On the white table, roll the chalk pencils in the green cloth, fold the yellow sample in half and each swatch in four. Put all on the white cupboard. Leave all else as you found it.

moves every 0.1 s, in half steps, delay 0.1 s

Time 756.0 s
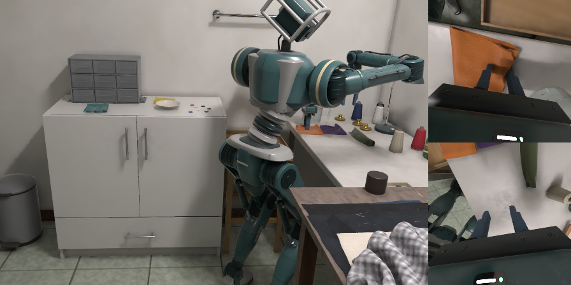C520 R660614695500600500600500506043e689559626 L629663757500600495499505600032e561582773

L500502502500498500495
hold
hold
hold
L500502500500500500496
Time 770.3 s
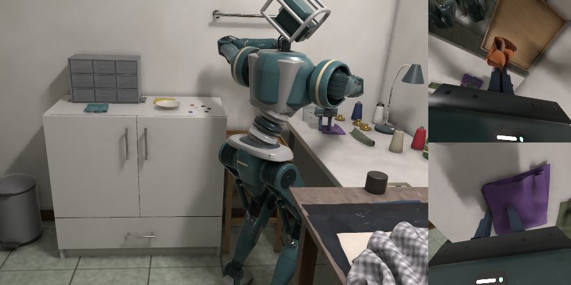C520 R653665749505600500600495499034e655589678 L589607759499600501468499595003e517561773

hold
R498504500500500500497
hold
hold
R500504498500500500495
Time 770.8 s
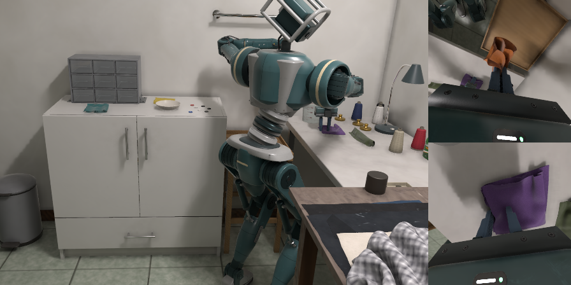C520 R653665749505600500600495498029e655589678 L589607759500600501468499595003e517561773

hold
hold
R498504500498500500496
hold
R498504500500500502500
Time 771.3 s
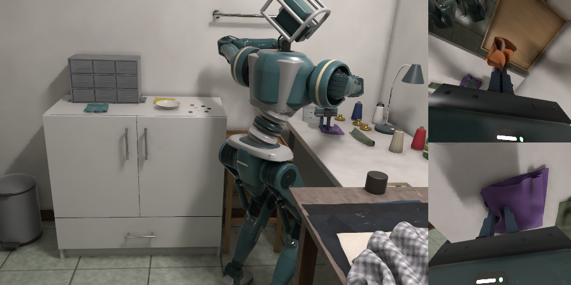C520 R653665749506600500600494498021e655589678 L589607759499600501468499595003e517561773

hold
R498504500500500500495
hold
hold
hold
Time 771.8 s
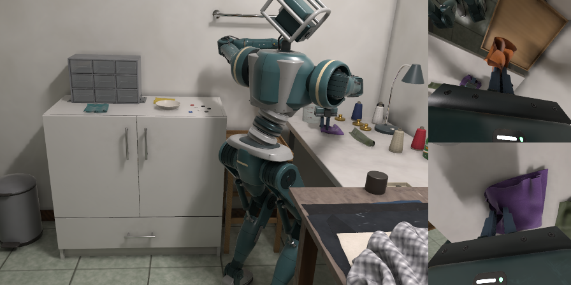C520 R653665749506600500600494498016e655589678 L589607759500600501468499595003e517561773

R498506498500500502496
hold
hold
hold
R500506500500500500495
hold
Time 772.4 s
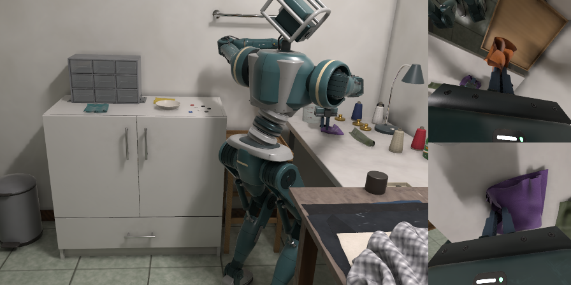C520 R653665749505600500600495498013e656589678 L589607759500600501468499595003e517561773

R500506498498500500497
hold
R500506498500500500497
hold
hold
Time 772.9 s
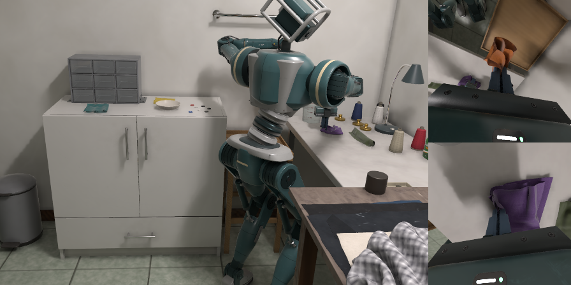C520 R653665749506600500600494498003e655589678 L589607759500600501468499595003e517561773

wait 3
R502500498
R502492498498500502500
R504482500
R504476502
R506472501
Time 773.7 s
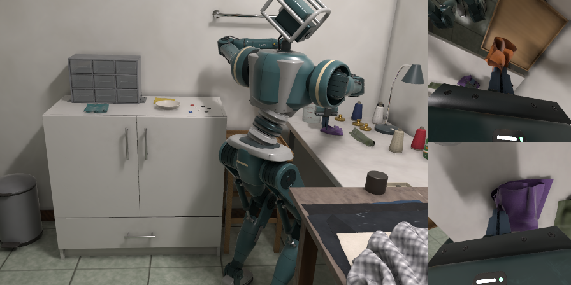C520 R653663749505600499600495498003e656588677 L589607759499600501468499595003e517561773

R506472499500500502500
R508476499
R508482499
hold
R500498500
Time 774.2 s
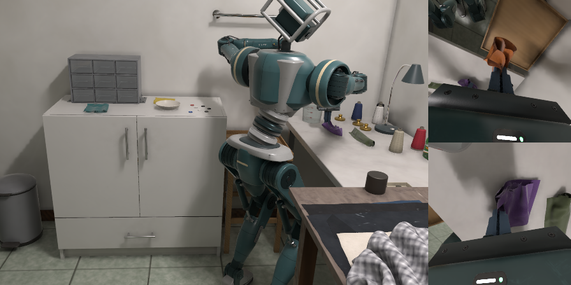C520 R655656749504600499600496498003e658584676 L589607759499600501468499595003e517561773

R500500500
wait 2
R504494500
R510486499500500502500
R516476496
R518470496500498502500
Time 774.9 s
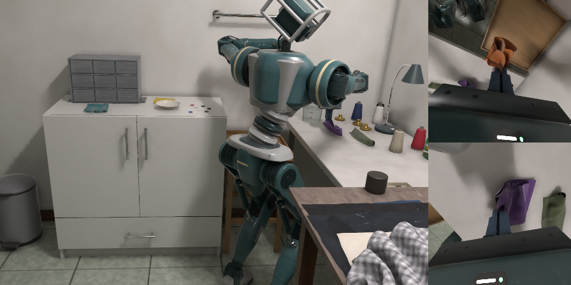C520 R657654749503600500600497498003e659583676 L589607759499600501468499595003e517561773

R515466494
R513466492e515474490
R507464489500498502500
R502462486
R502460482498496502500
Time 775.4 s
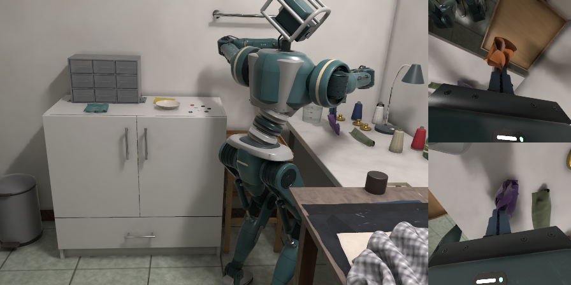C520 R660644746502600500600498500003e664578673 L589607759499600501468499595003e517561773

R501458478
R501458474500496500500
R503458473500496500500
R503462475498496502500
R501468478498496502500
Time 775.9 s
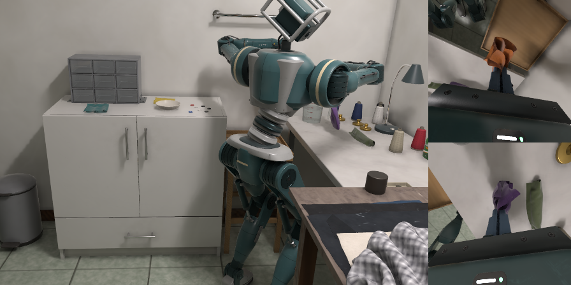C520 R661632740501600500600499503003e670571667 L589607759499600501468499595003e517561773

R500476484
R501484490500496502500
R499494494
R500498498500500500500
R500500500e498494502
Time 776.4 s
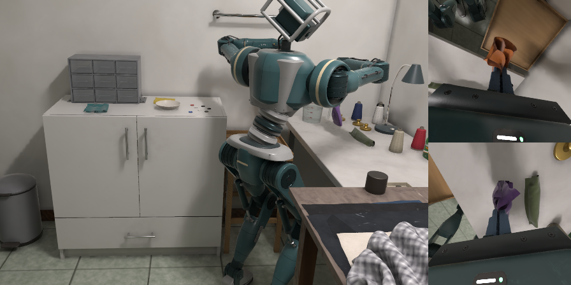C520 R661628737500600500600500506003e673569663 L589607759499600501468499595003e517561773

Re498494502
hold
hold
hold
R502498496500492500500 L504500500500496500500
R505494489500486500500 L510500499500490500500
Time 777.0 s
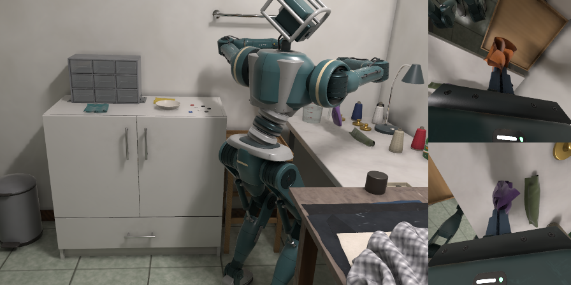C520 R661628737500600500600500506003e673568663 L589607759500600501468499595003e517561773

R508490481500484500500 L518498496500488500500
R511486475500484500500 L523498493500490500500
R514482466500484500500 L531496492500490500500
R517478458500482500500 L537496492500490500500
R518476451498482500500 L543496489500490500500
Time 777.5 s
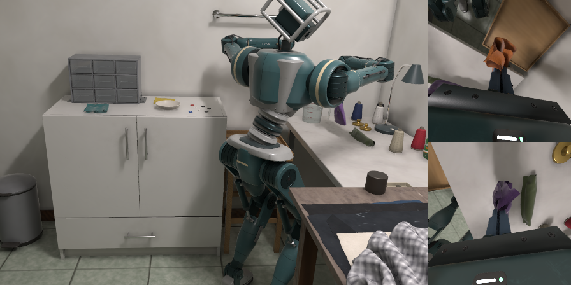C520 R663625731501600500598499520003e678566658 L594607757499600501459499591003e523559774

R520474449498484500500e525480453 L547496488500490500500
R522472447500484500500 L549496488500490500500
R524470445500484502500 L551496488500490498500
R523470443498484502500 L551496488500490498500
R521470443498484500500 L551494488500490500500
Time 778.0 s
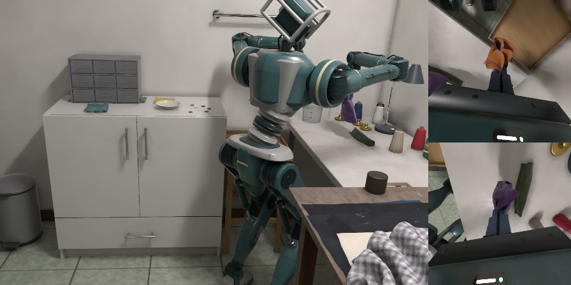C520 R669617717500600500593499536003e685562643 L607606754499600500451499587003e536556775

R520470445500484500500 L551494490500490500500
R520472447500484500500 L547496490500490500500
R521476453498484500500e509486455 L543496489500490498500
R519478457498484500500 L539496491502490498500
R514480462500482500500 L534498494502490500500
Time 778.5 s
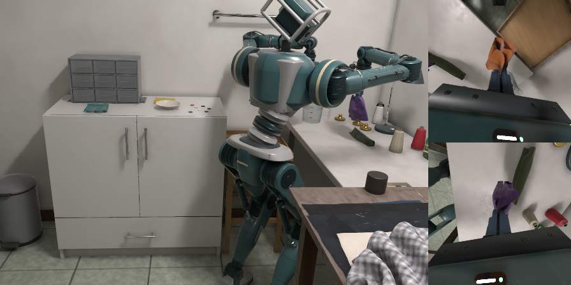C520 R674609702500600500587500550003e689559629 L621604751499600500443500582003e550553774

R511484471500482500500 L527498493500490500500
R510488479500484500500 L517498494500490500500
R507492487500486500500 L512498499500490500500
R501496494500490500500
hold
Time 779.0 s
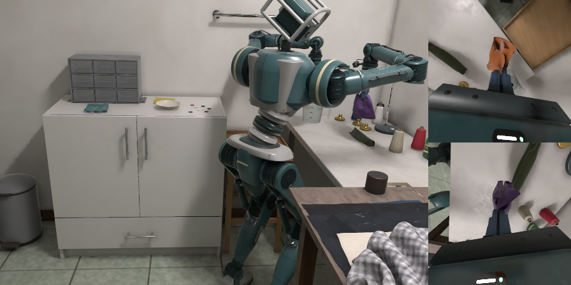C520 R677605694500600500578500563003e690558621 L627604750499600501435499576003e557552772

hold
hold
hold
B499501502
B496504507
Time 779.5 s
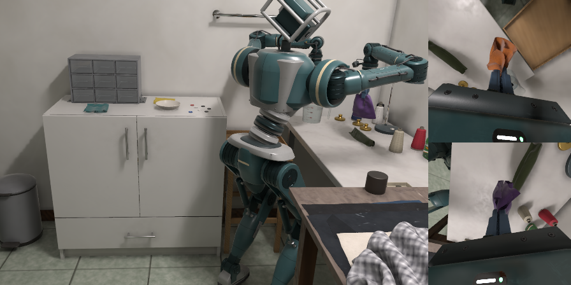C520 R677605694500600500577500564003e690559621 L627604750499600501435499576003e557552772

B491508516
L498500500 B486513526
B481517535
B476520542
R500500500 B472523550
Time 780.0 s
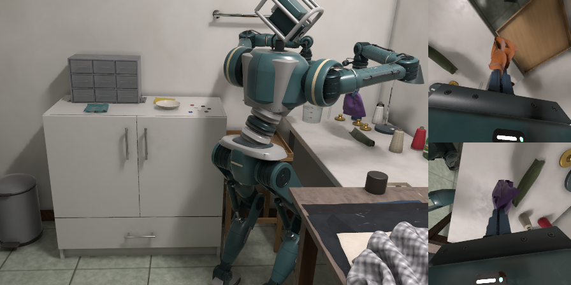C520 R665605702500600500572500570003e684559630 L612604754499600501429499571003e540552771

B469527556
B466529562
B463531567
B460532571
B459533573
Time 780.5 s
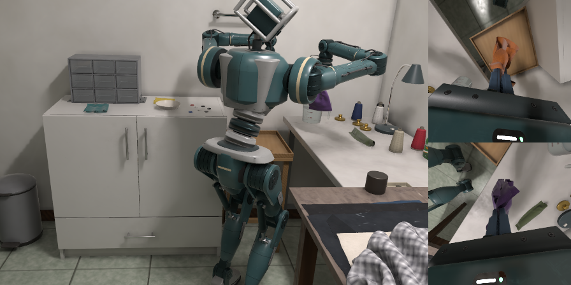C520 R628606721500600500555500584003e662559655 L564604760499600500415499553003e490552760

B459534574
B459535574
B459534573
B459533572
B461531569
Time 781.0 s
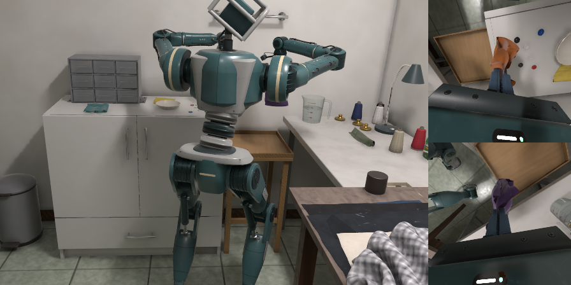C520 R576606732500600500529500596003e627559678 L504604751499600500404499528003e433552731

B464529564
B468527558
B472525552
B475522546
B479518539
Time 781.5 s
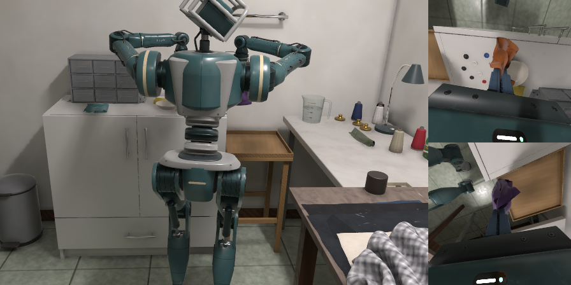C520 R531605730500600500506500600003e593559689 L457604731499600500400499504003e392552695

B484514530
B489510521
B494506512
hold
B500502499
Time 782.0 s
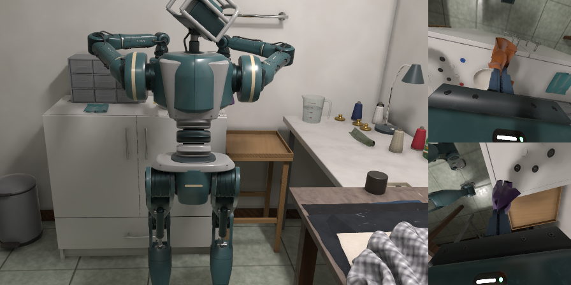C520 R512605725500600500495500600003e578559692 L438604719499600500400499494003e378552676

B501505499
B501508500
B502511500
B502514500
B502517500
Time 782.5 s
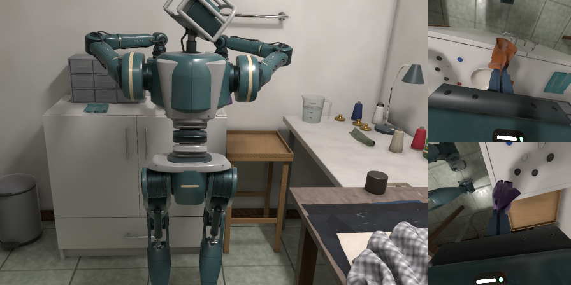C520 R509605726500600500495500600003e575559692 L435604720499600500400499494003e375552677

B502519500
B503521500
B503523500
B503526500
B504528500
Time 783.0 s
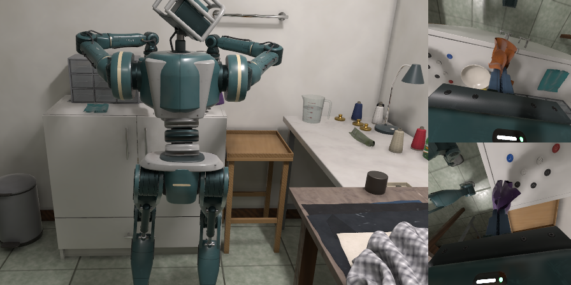C520 R498606726500600500495500600003e564559692 L424604720499600500400499494003e364552677

B505530500
B505532500
B504533500
B504535500
B505536500
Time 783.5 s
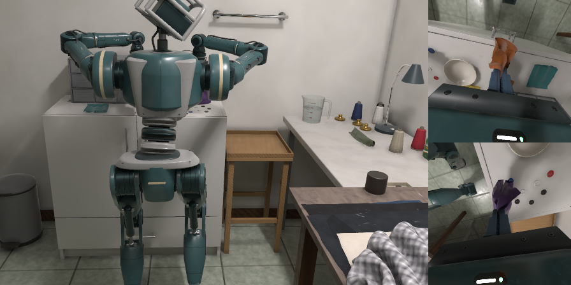C520 R481606728500600500495500600003e547559693 L407604721499600500400499494003e347552678

B506537500
B505538500
B505539500
B505539500
B506539500
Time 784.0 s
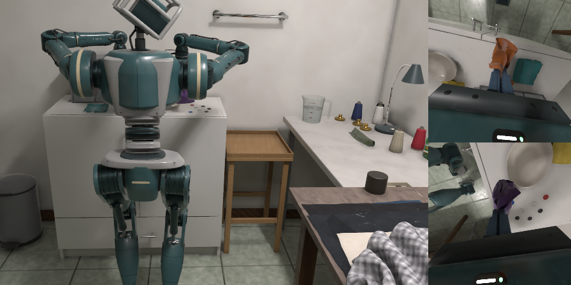C520 R460605729500600500495500600003e526559695 L386604723499600500400499494003e326552680

B506539499
B506539499
B505538500
B505538500
B505537500
